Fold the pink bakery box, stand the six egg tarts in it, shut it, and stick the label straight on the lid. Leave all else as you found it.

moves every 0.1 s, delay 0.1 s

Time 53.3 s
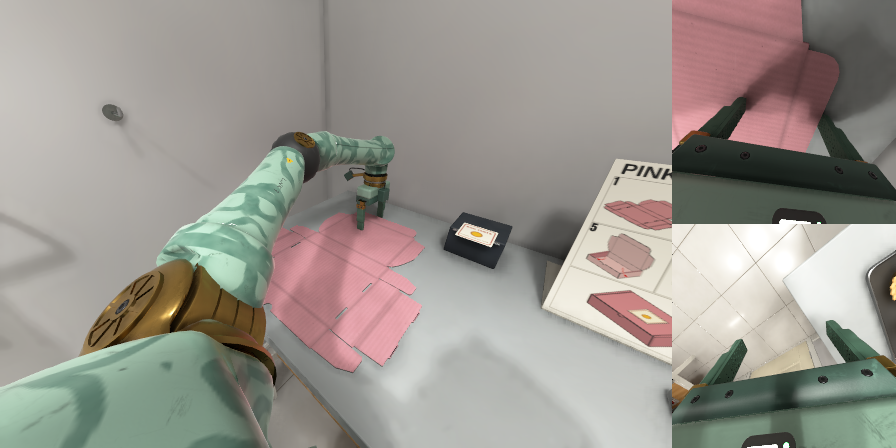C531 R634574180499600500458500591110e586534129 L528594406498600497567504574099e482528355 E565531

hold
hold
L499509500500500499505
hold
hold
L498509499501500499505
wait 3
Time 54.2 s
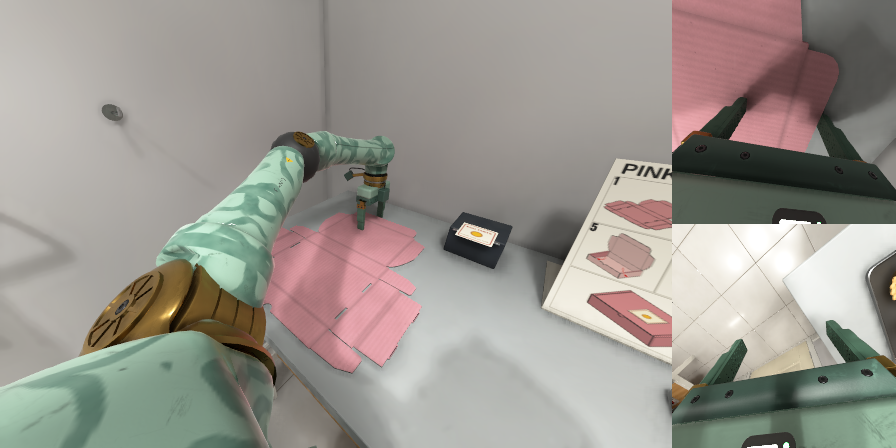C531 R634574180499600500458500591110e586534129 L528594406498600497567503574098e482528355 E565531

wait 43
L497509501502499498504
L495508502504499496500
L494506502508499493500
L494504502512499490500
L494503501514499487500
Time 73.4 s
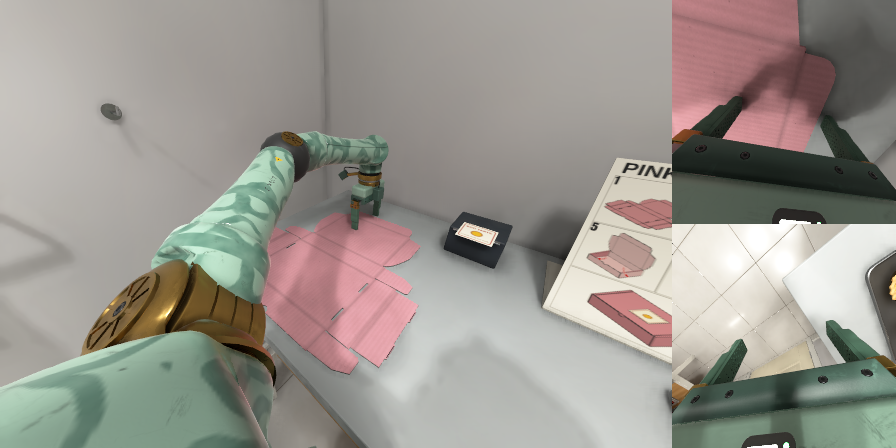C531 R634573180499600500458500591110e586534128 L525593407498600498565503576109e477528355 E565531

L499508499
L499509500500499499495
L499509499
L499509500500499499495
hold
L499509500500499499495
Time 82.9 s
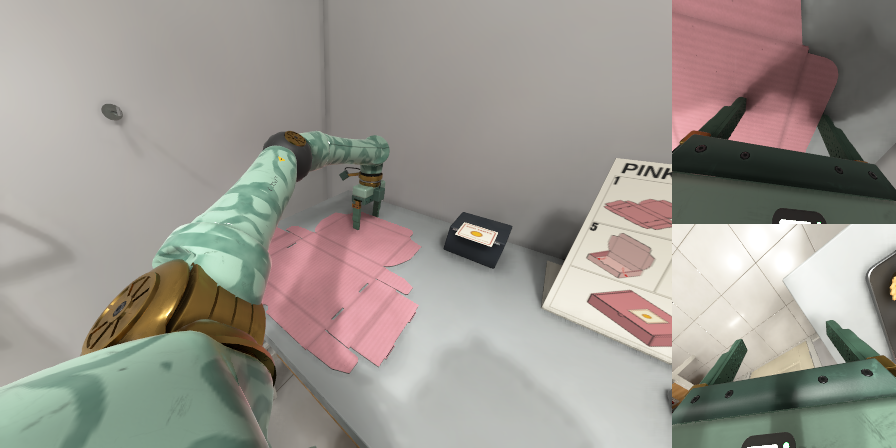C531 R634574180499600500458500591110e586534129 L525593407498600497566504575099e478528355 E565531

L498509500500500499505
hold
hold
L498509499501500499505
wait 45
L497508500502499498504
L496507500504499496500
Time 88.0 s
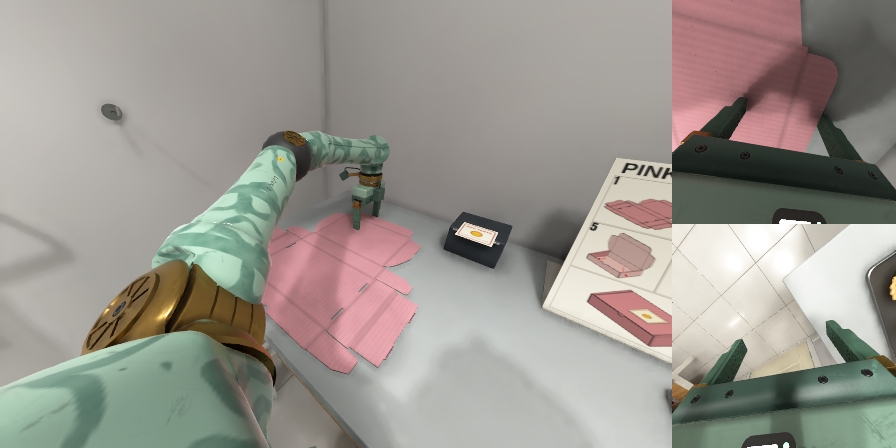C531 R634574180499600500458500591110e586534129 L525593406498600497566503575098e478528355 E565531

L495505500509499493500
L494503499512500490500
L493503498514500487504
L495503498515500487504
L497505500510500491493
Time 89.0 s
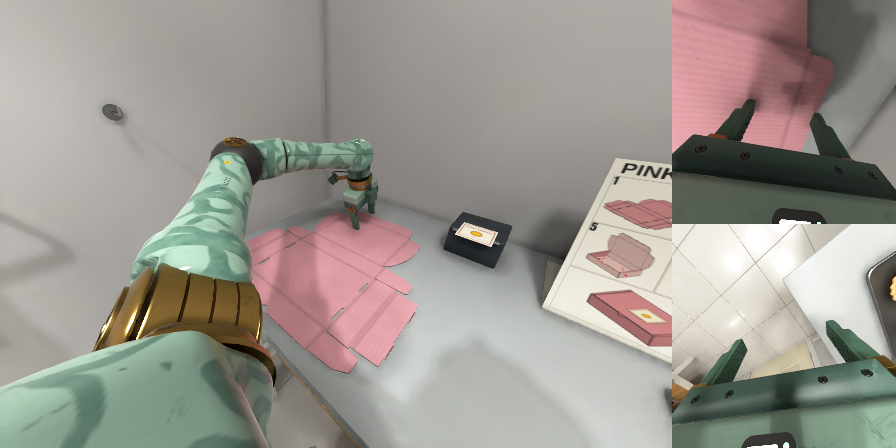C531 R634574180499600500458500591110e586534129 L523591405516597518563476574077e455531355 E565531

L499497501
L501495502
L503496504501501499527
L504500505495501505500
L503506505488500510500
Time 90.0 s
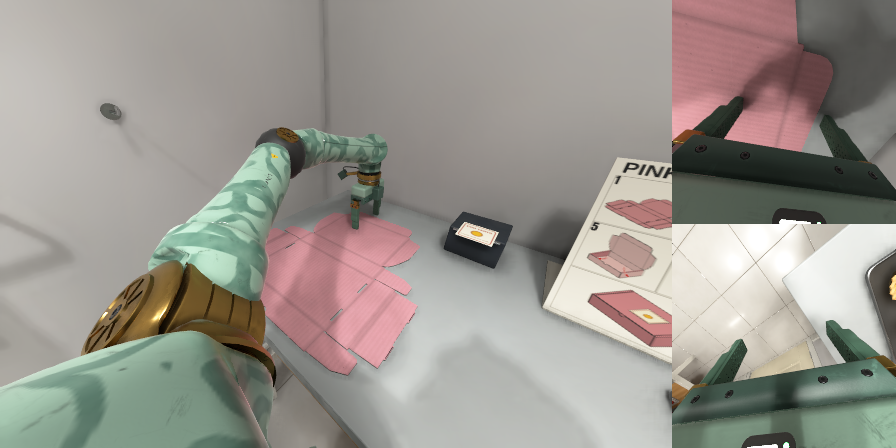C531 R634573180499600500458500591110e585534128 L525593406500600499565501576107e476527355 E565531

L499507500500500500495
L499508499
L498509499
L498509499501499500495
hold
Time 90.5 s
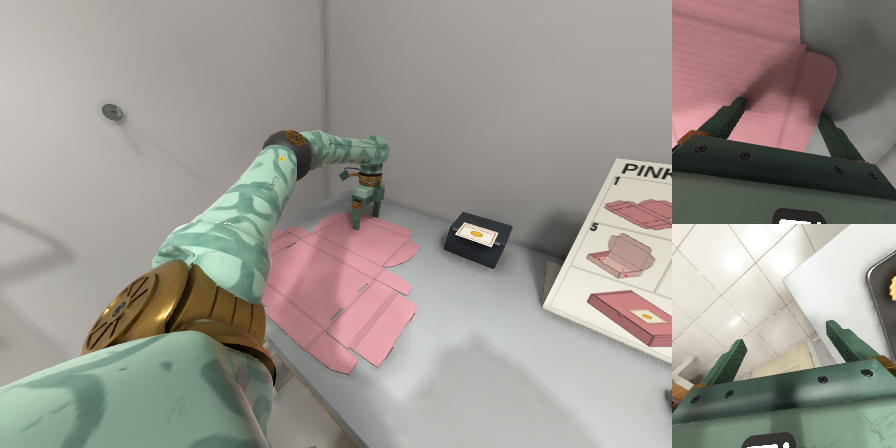C531 R634574180499600500458500591110e586534129 L525594406498600497566503575101e478528355 E565531

L499509500500500499495
hold
L499509500500500499495
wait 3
L498509500500500499505
hold
hold
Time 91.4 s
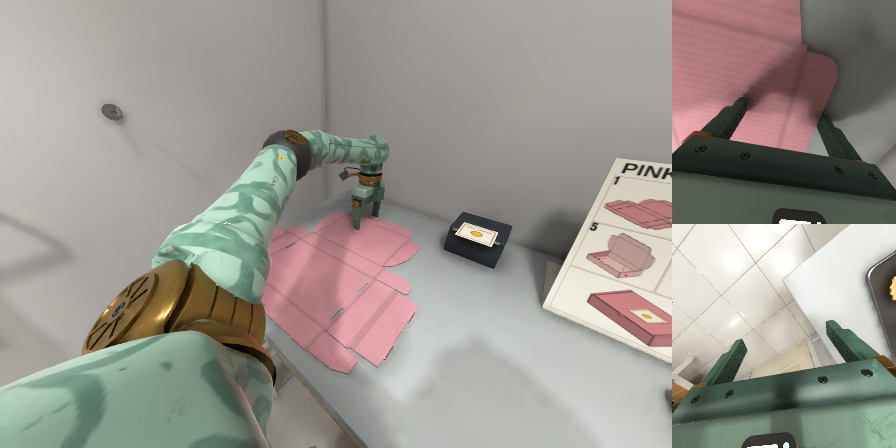C531 R634574180499600500458500591110e586534129 L525593406498600497566504575097e478527355 E565531

hold
L499509499501500500505
hold
L498509499500500499500
hold
hold
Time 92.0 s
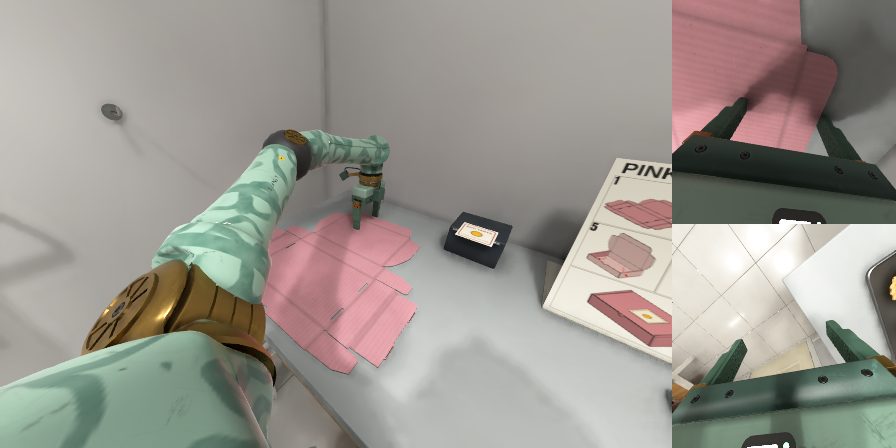C531 R634574180499600500458500591110e586534129 L525593406498600497566503575096e478527355 E565531

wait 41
L498509500501500499492
L496509501502499498500
L495508502505499496500
L494506502509499493500
L493504502512499490500
L493503501514499488492
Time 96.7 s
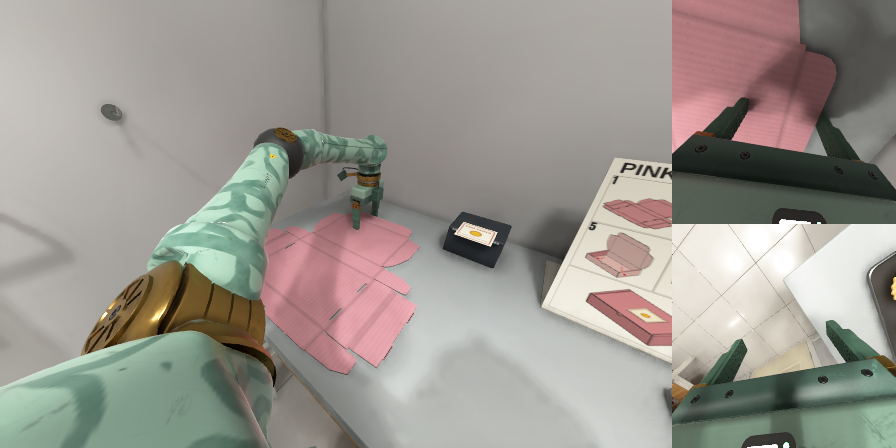C531 R634574180499600500458500591110e585534129 L524593406502600502565497576093e472526355 E565531

L494503500514500488500
L497505501509501491492
L497508501504501496500
L499508503
hold
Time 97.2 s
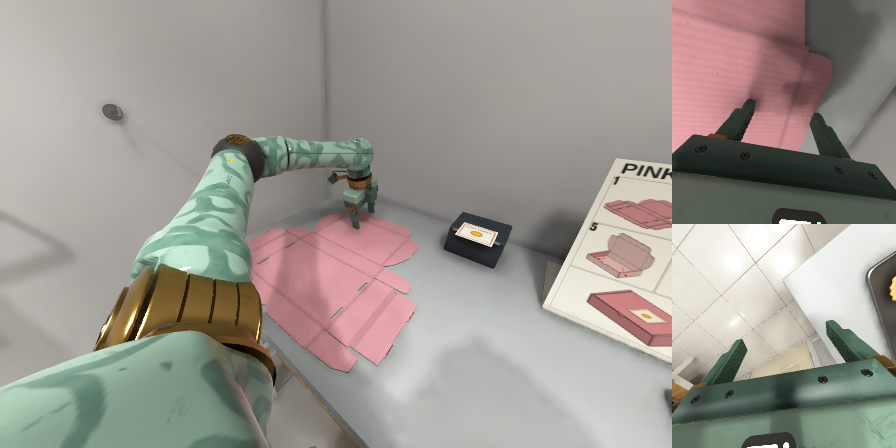C531 R634573180499600500458500591110e586534129 L523591406516597517563476574077e456530355 E565531

L499507503502500499503
L499502502
L499497500
L501496501
L503496503501501500527
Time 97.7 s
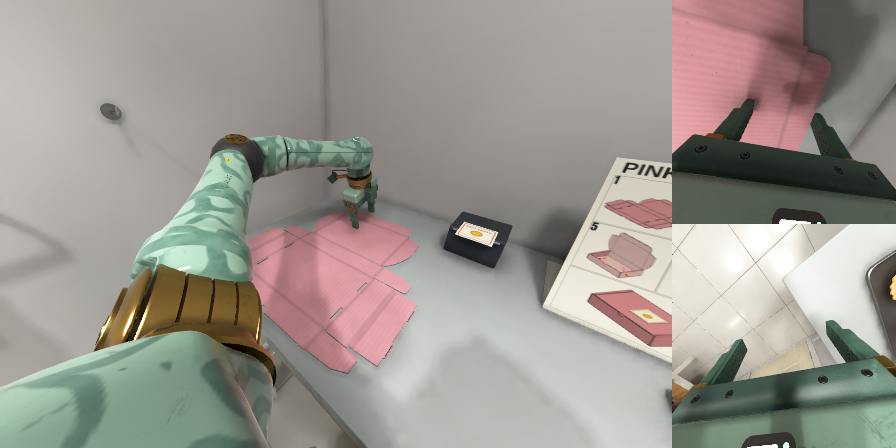C531 R634573180499600500458500591110e585534128 L523590405516597518563476574080e455530354 E565531

L502500504495500505500
L500505503489500510500
L501508502487500511500
L502509501488500510500
L502509500492500506500
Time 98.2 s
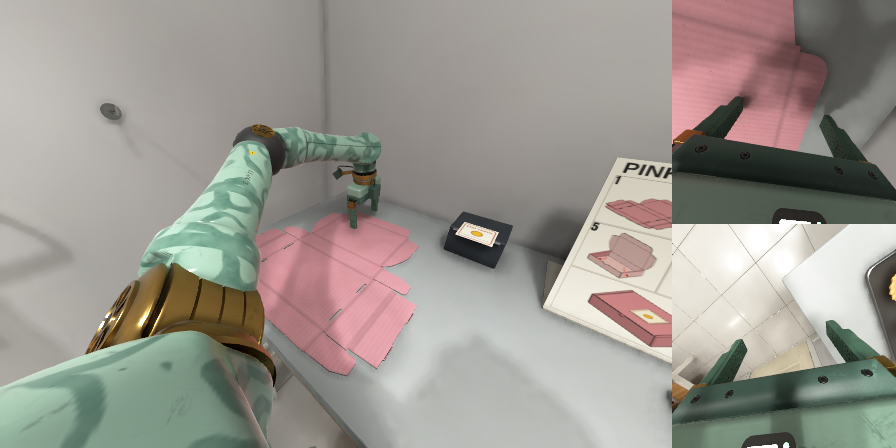C531 R634573180499600500458500591110e585534128 L523591407505600506565492576107e468525355 E565531

L501508500496501503500
L499506500
L499507500500500501495
L498508499
L498509499
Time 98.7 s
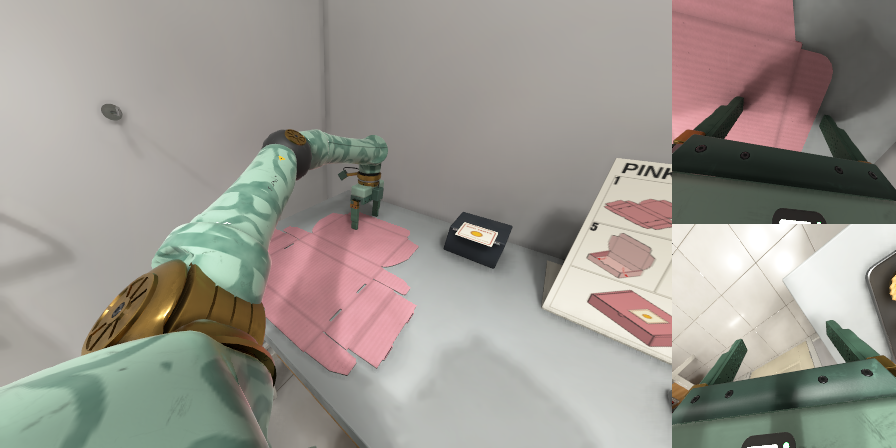C531 R634573180499600500458500591110e586534129 L524594407498600497565503576105e479527355 E565531

L498509499500499499495
hold
L499509500500499499495
hold
hold
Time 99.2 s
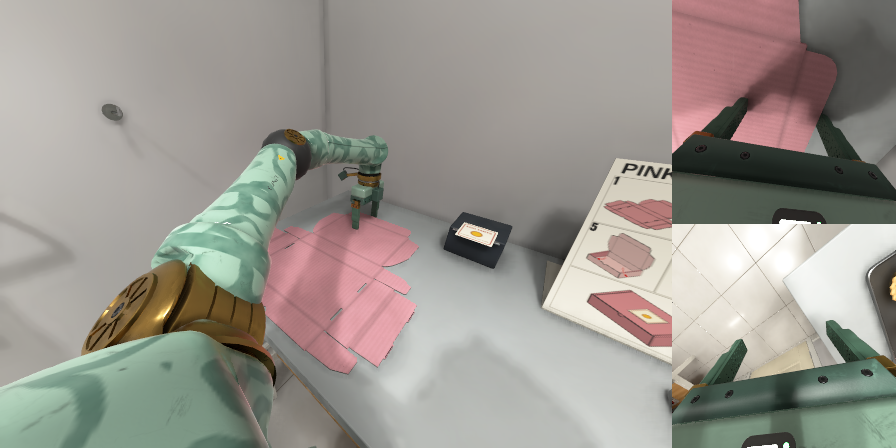C531 R634574180499600500458500591110e586534129 L524594407498600497565504576095e478527355 E565531

hold
L499509501500499499495
hold
hold
L498509500501500499500
L498509500501500499505
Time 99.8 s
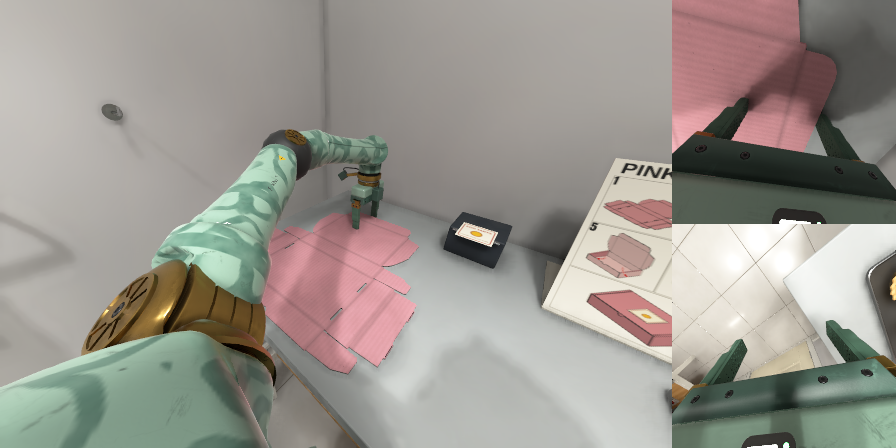C531 R634574180499600500458500591110e586534129 L524594407498600497565504576094e478527355 E565531

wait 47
L498509500501500499504
L496509500502500498500
L495508500505500496500
L494506499509499492500
L493504499513499489500
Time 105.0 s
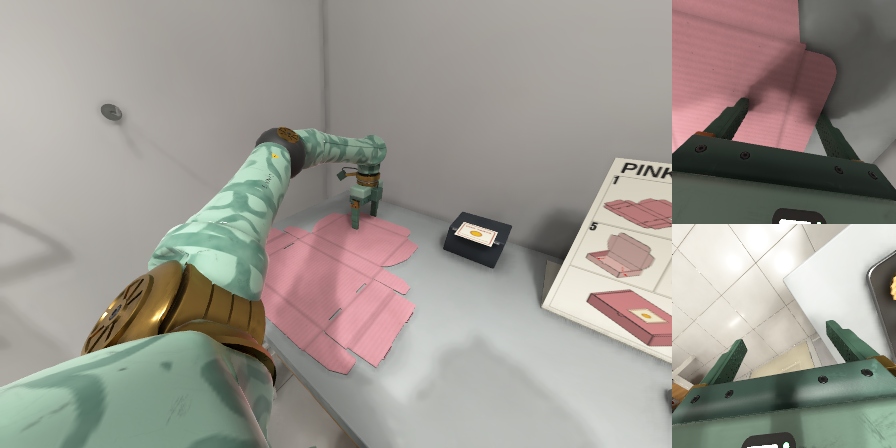C531 R634574180499600500458500591110e585534129 L524593407500600500565499576093e475526355 E565531

L493504498515500487504
L494504498516500486500
L497506500511500490493
hold
L499510502502501499493
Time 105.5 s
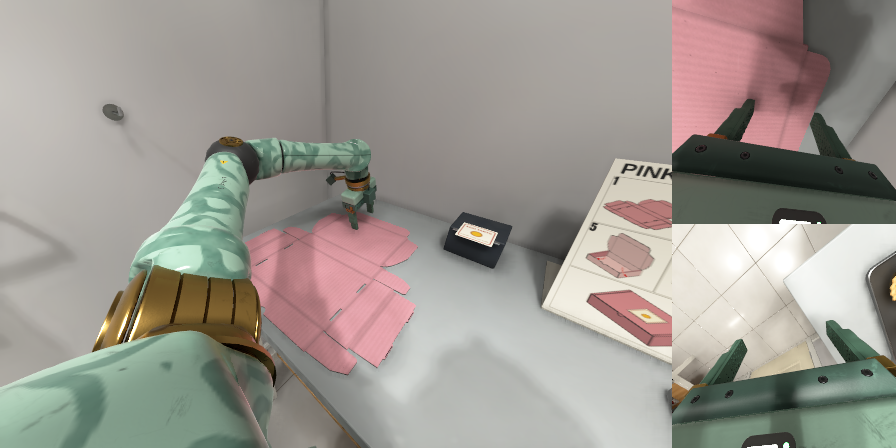C531 R634573180499600500458500591110e586534129 L522590405518596520562473574078e453531355 E565531

hold
hold
L501510508496500504526
L503511511490500509528
L504514509487500512500
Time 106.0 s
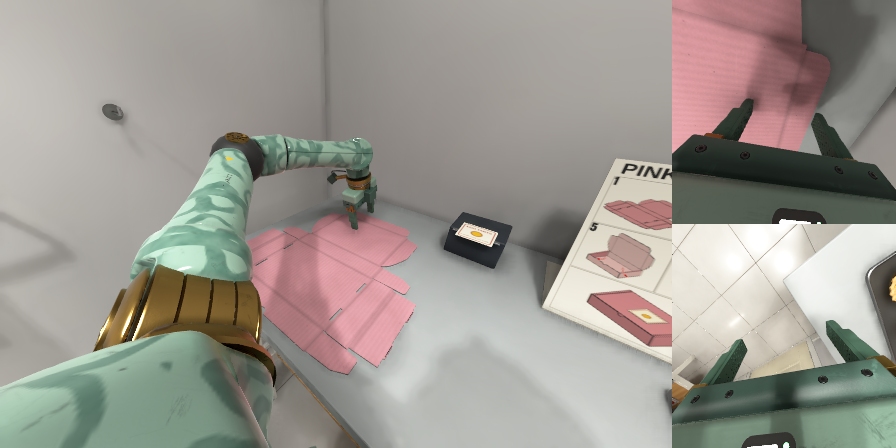C531 R634573180499600500458500591110e586534129 L523591406513598515563480575095e456529355 E565531

L501515504488500511495
L500512502494500506500
L498508501500500500500
L497506501505500496500
L497504501508500494500
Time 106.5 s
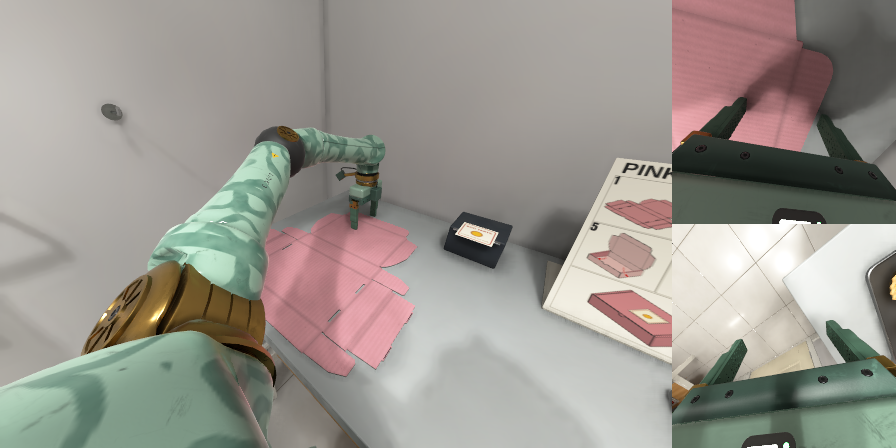C531 R634573180499600500458500591110e585534129 L523593407500600499564500577096e475526355 E565531

L497503502509500493495
L497503501510500491500
L497502501512500490495
L496502500513500490500
L496502499513500490495
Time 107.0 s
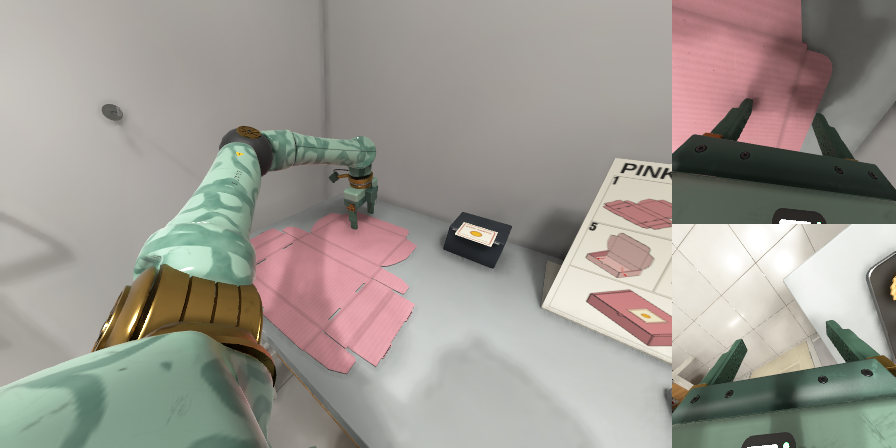C531 R634574180499600500458500591110e586534129 L522591406513598515563480575083e460526355 E565531

L495503498512500490500
L496504498511500490495
L496505496511501491500
L497505496511501491495e477565491
L496506496510500491500e482560488
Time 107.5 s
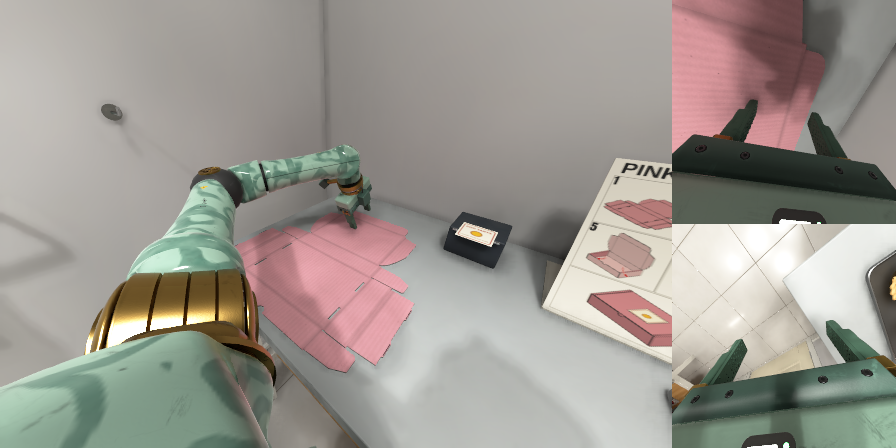C531 R634574180499600500458500591110e585534129 L520589404527590533558457569065e443544353 E565531

L497507496509500492495e487549487
L496508495507500493500
L497508496505500494495
L497510495504500496500
L497509496503500498495
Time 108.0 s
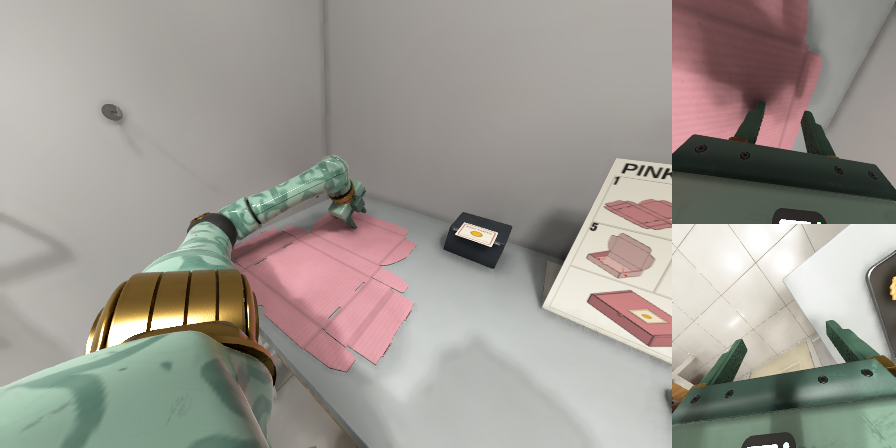C531 R634574180499600500458500591110e586534129 L519589402538581545552441562050e437566348 E565531

L497510496
L497510497498500501495
L497511496496500503500
L498512496492500506495
L498513496487501510500
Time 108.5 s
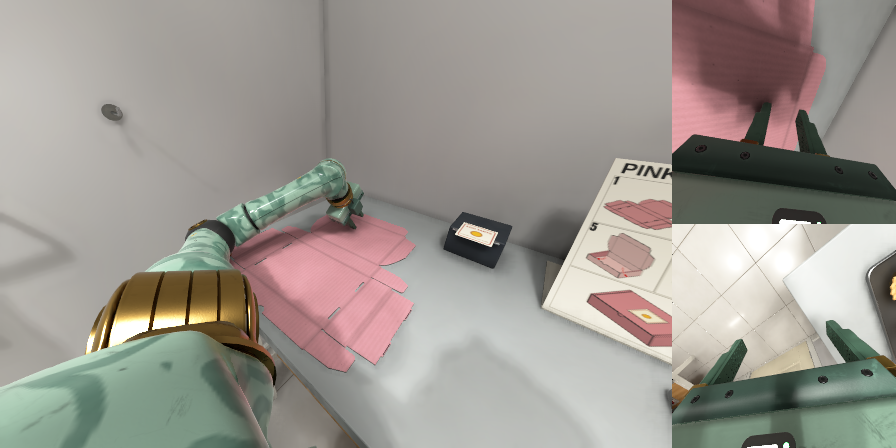C531 R634574180499600500458500591110e586534129 L517590401537582544552442562029e435569346 E565531

L500513497481501515495
L498513497476500520500
L499510498481499516496
L499507498491499508500
hold
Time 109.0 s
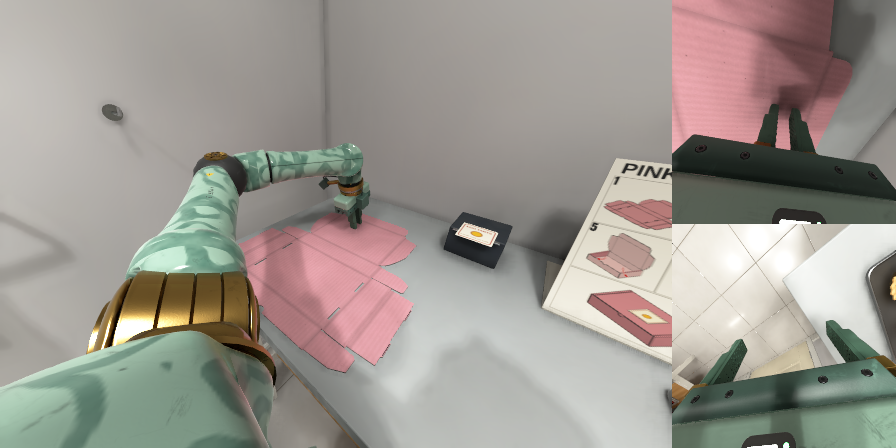C531 R634574180499600500458500591110e585534129 L517593400514598517563478575017e446537354 E565531

hold
L501503500500500500517
L502490501498500501500e507492501
L503477504495500503540
L506478511492500507540
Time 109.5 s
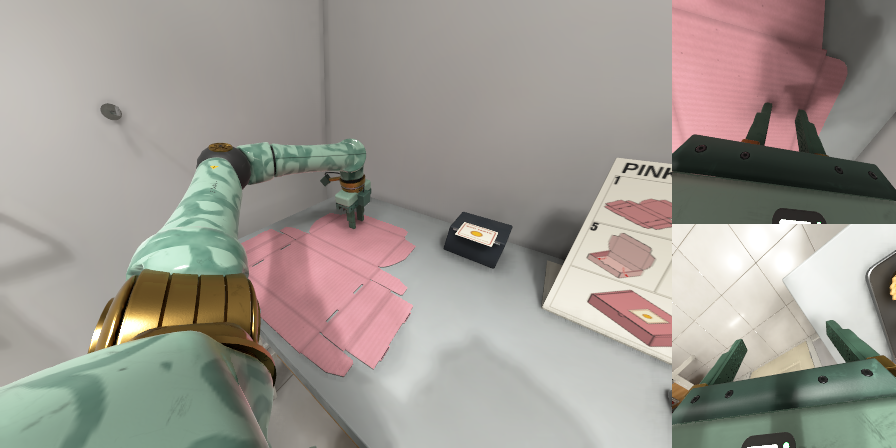C531 R634573180499600500458500591110e585534128 L517590400512598514563481575048e448533354 E565531

L510487517488500510540
L514495519487500511536
L512499512491500506500
L505500504497500502500
hold
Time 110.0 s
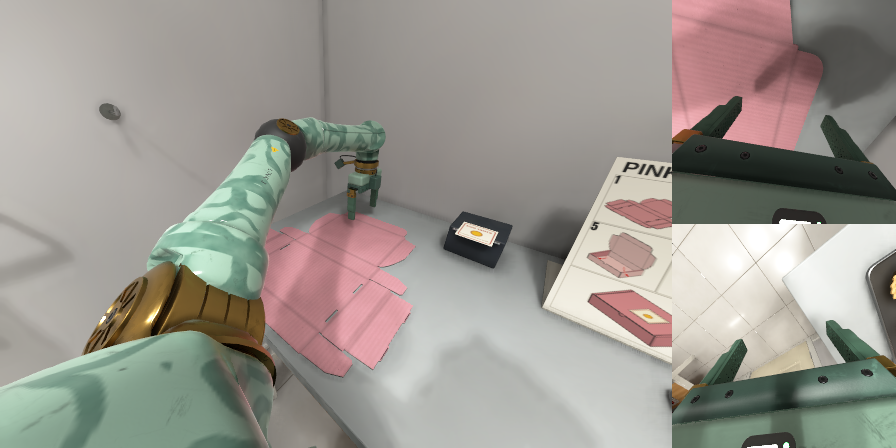C531 R634574180499600500458500591110e585534128 L522585407498600496564504577110e476523353 E565531

hold
hold
hold
hold
L498500500
hold
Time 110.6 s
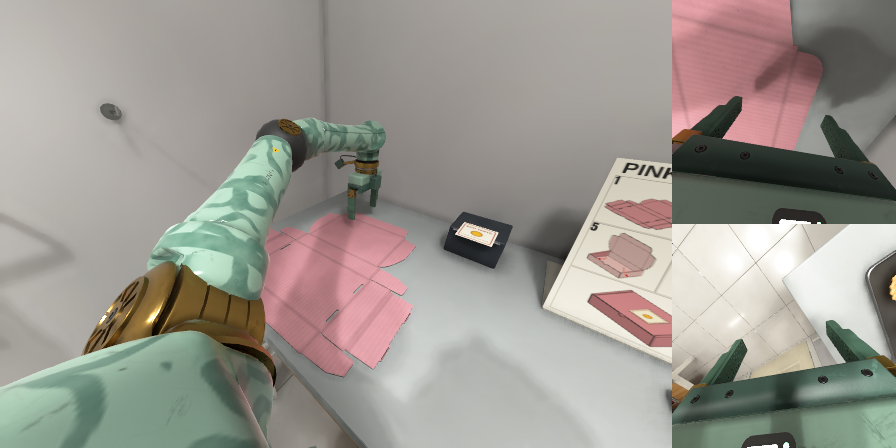C531 R634573180499600500458500591110e586534128 L522585407498600497564504577110e476523354 E565531

hold
hold
L498511497
L497521495501500499500
L497520496
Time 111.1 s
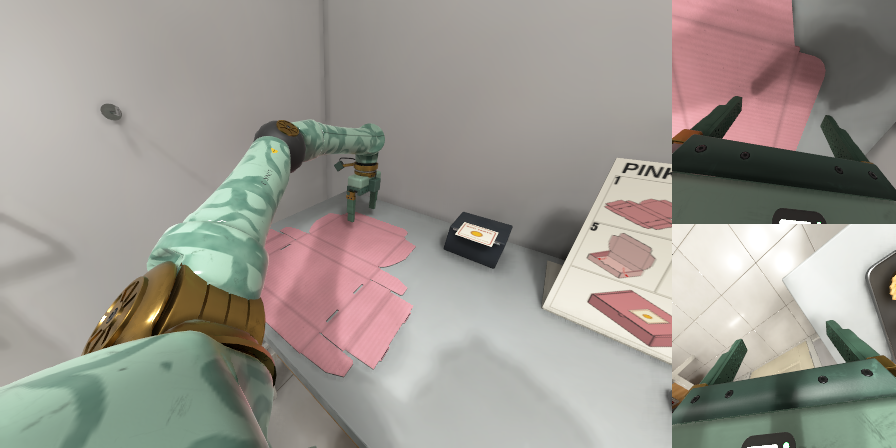C531 R634574180499600500458500591110e585534128 L521588407498600497564504577110e476523354 E565531

L499512498
L500507499
L499507500
L499506500
L499506500500500500495
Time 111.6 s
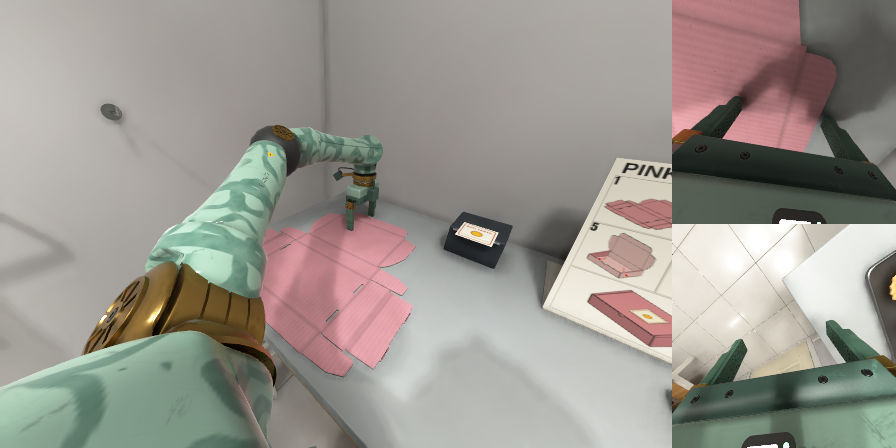C531 R634574180499600500458500591110e586534129 L521593406499600498564502577109e473525355 E565531

L498507499
L498508499500499500495
L498508500500499500495
hold
hold
L499508500500500499495
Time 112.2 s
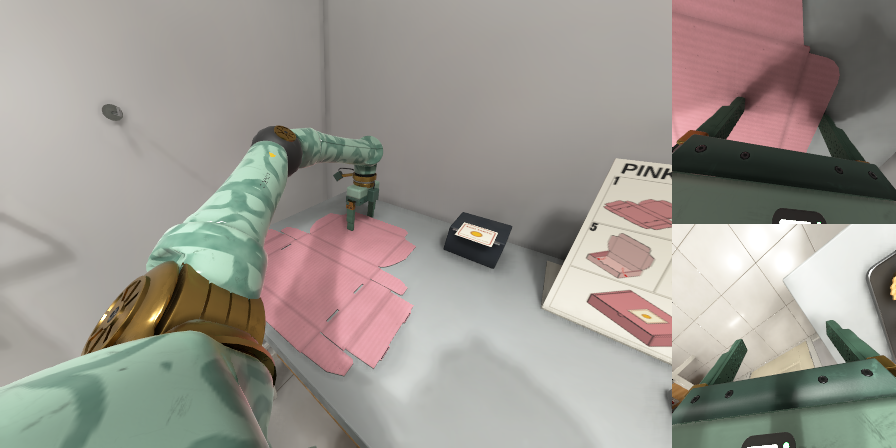C531 R634574180499600500458500591110e586534129 L521594406498600497564504577102e474526355 E565531

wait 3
L498508500500500499505
hold
hold
L498508500501500500505
hold
hold
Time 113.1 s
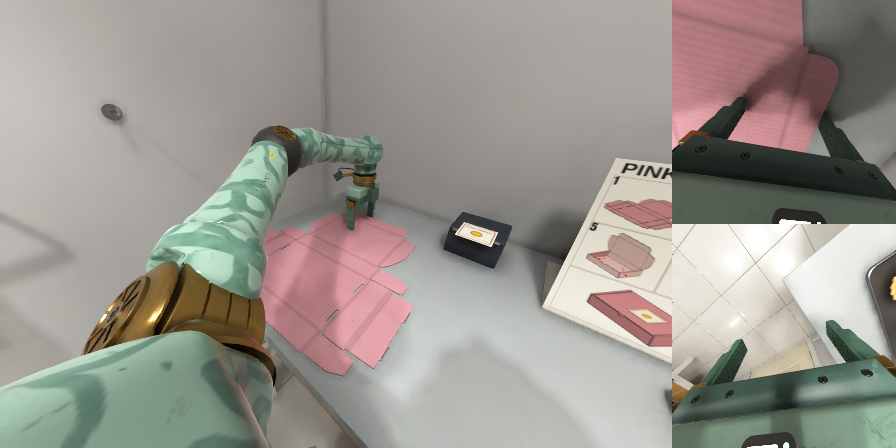C531 R634574180499600500458500591110e586534129 L521594406498600497564504577100e474526355 E565531

L498508499500500499505
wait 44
L497507500502500498500
L497506500504500496500
L496504500508499493505
L495502500511499491500
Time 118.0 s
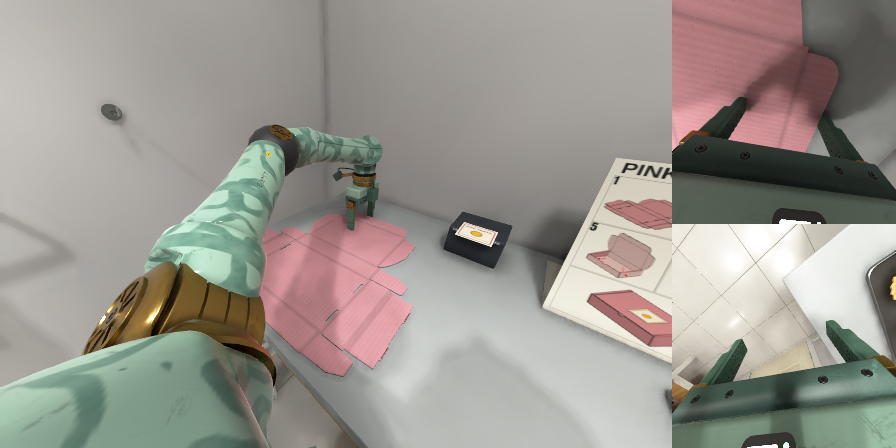C531 R634574180499600500458500591110e585534129 L520593406499600499564501577099e471525355 E565531

L495501499514499489500
L496501499514500488505
L498504500509501491505
L498507501504501496505
L499508502502500499505
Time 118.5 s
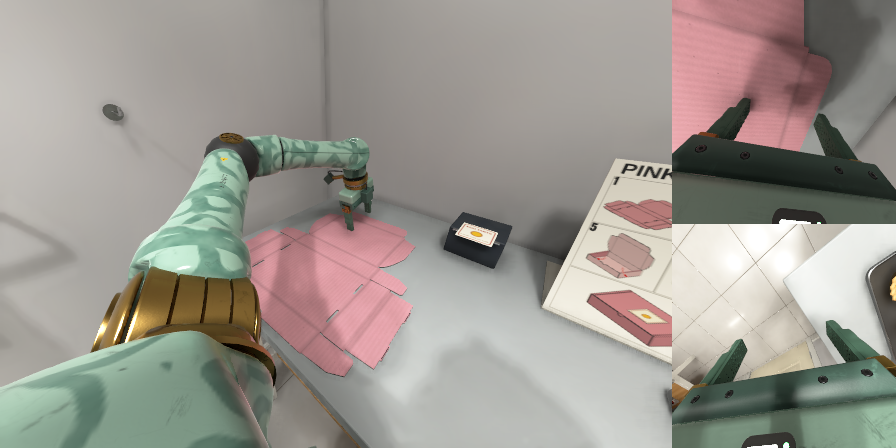C531 R634574180499600500458500591110e586534129 L520591405515597517562477575089e453529354 E565531

L499508503502500499505
L500507503501500499505
hold
hold
L500501502502500499510
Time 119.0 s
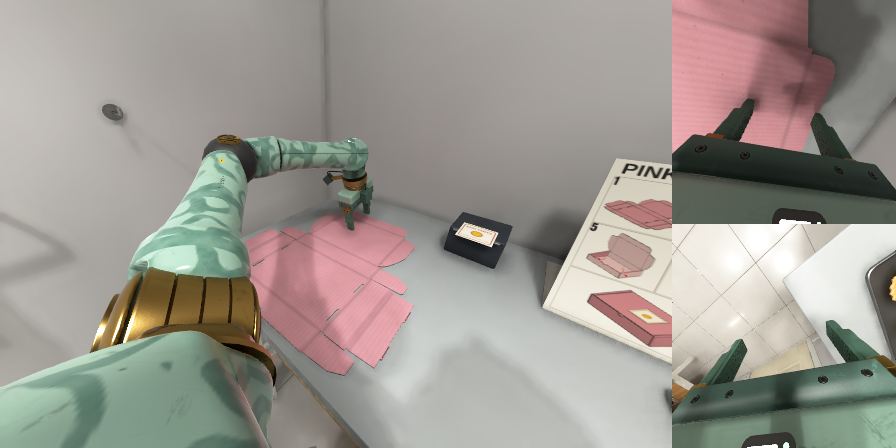C531 R634574180499600500458500591110e586534129 L519591404515598517562478575079e452530354 E565531

L499496501502500499503
L501495502
L502496504501500499523
L503499506495500504500
L502504506489500509508
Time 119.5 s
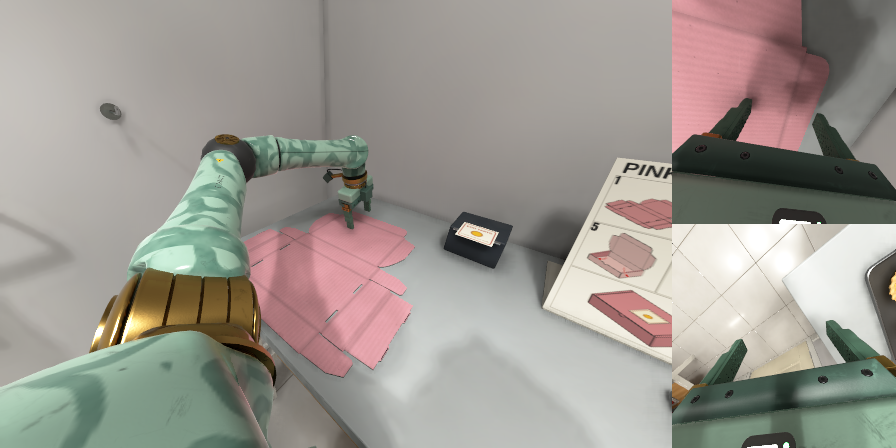C531 R634573180499600500458500591110e586534128 L520589405515597518562477575100e452529354 E565531

L503508504487500511500
L502510501488500509500
L501509500492500506500
L501508500496500503500
L500506500
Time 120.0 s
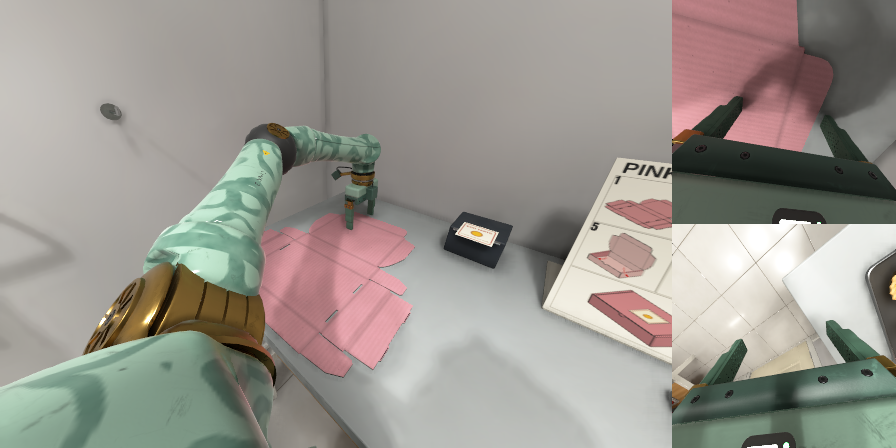C531 R634573180499600500458500591110e585534128 L520593406500600499564501577108e472525354 E565531

L500506500500500500495
L499507499
L498508499501499500495
hold
L499508500500499499495
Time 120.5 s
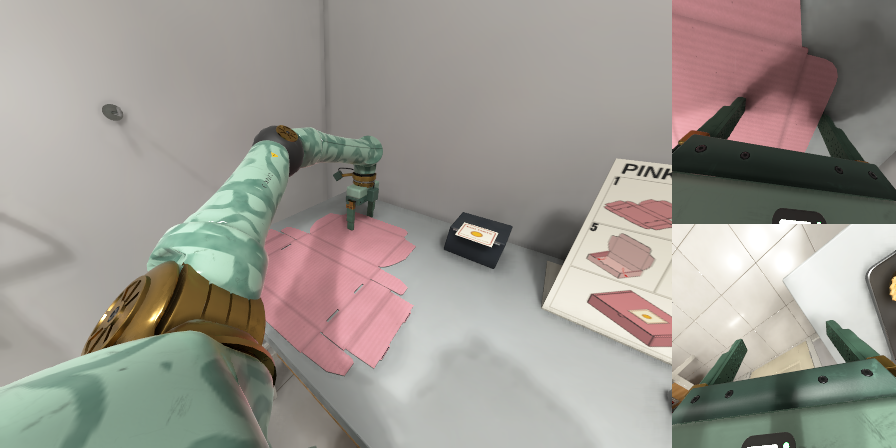C531 R634574180499600500458500591110e586534129 L521594406498600497564503577100e475526355 E565531

hold
L499509500500500499495
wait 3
L499508499500500499505
hold
hold
L498508499501500499505
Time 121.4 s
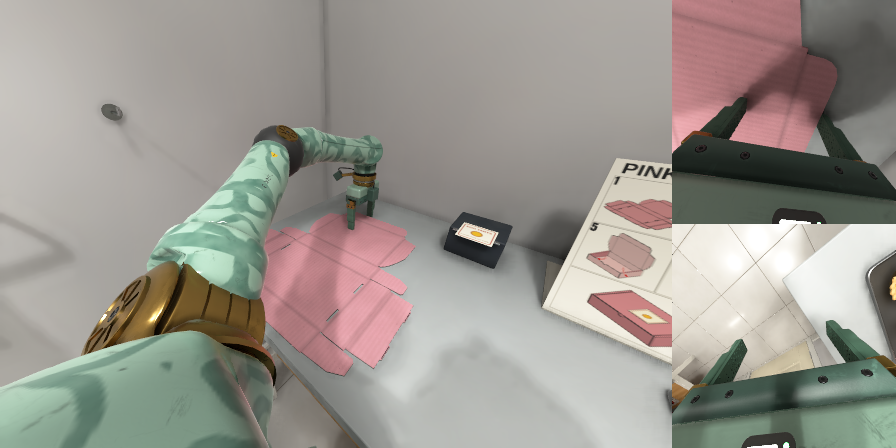C531 R634574180499600500458500591110e586534129 L521594406498600497563504577097e475525355 E565531

hold
hold
L499508500500500499505
hold
hold
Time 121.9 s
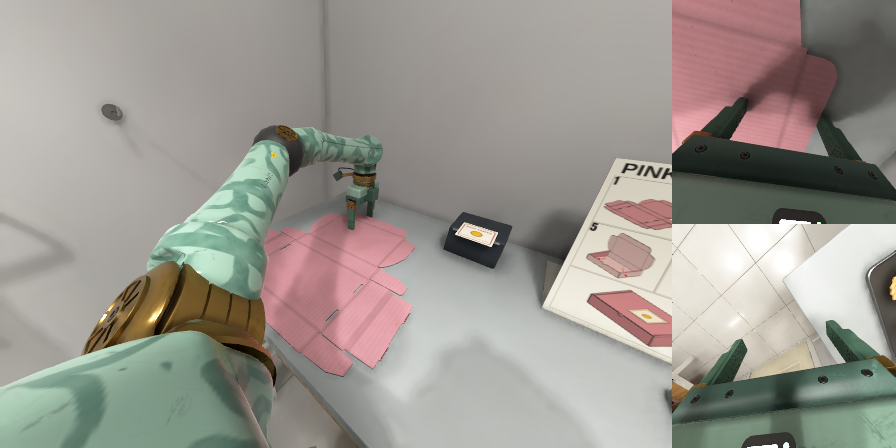C531 R634574180499600500458500591110e586534129 L521594406498600497563504577096e475525355 E565531

L498509500501500499505
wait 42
L497508499502500498504
L496507498505500496500
L495505498509500493500
L495503499512500490500
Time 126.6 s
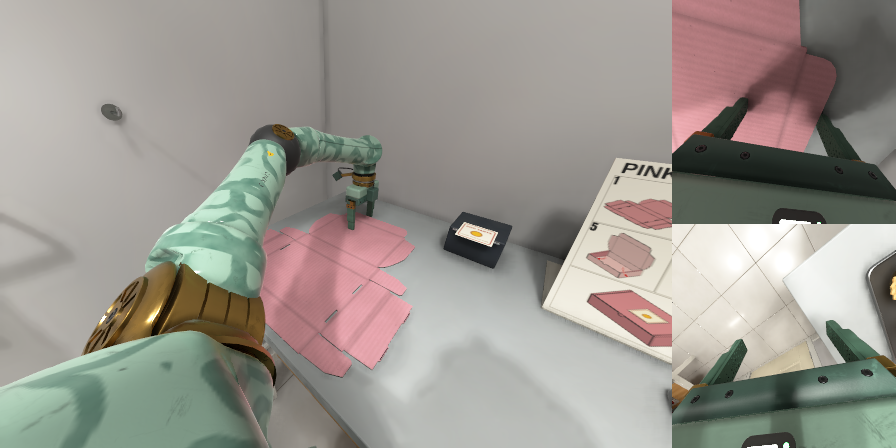C531 R634574180499600500458500591110e585534129 L520593406499600499564501577095e472525355 E565531

L494502499515500487504
L495502498516500487500
L498504499511501491493
hold
L500508502502500498494
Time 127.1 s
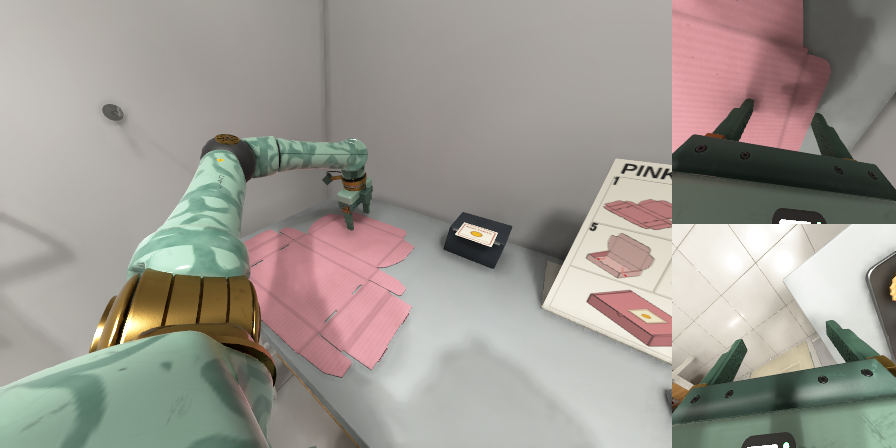C531 R634574180499600500458500591110e586534129 L519591405516597519561475575080e451530354 E565531

hold
hold
L500501501501500499503
L499496500
L501495501
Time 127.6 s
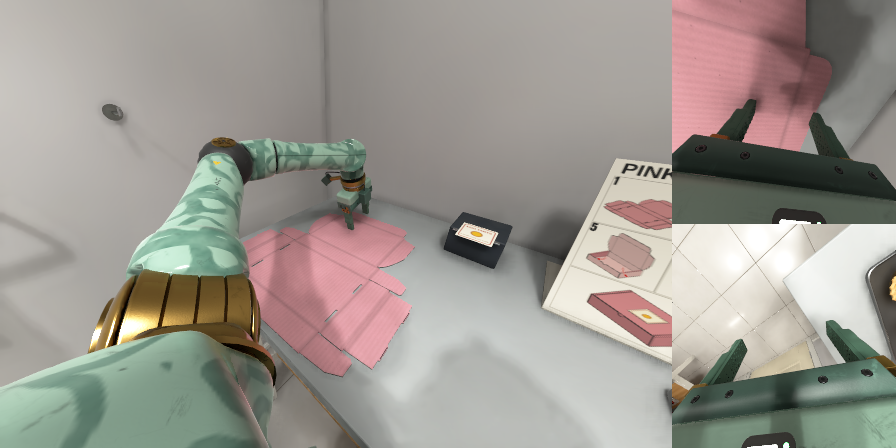C531 R634574180499600500458500591110e586534129 L519590404516597519561475575077e450531354 E565531

L503495503501501499529
L502500505494500505500
L501506504487500511500
L503508502486500512500
L503510500488500510503
